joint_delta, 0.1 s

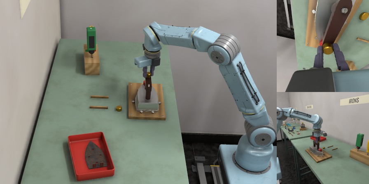R joints 3 26 -38 85 -10 89 173, 512 -241 140, 0 0 -100, 88 48 0, 24. Torso joints 373. Base. Camera 665 1418 1165, -5 -83 -56, -100 2 6

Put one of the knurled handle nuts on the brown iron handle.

R497500498501495501502515 B500500500
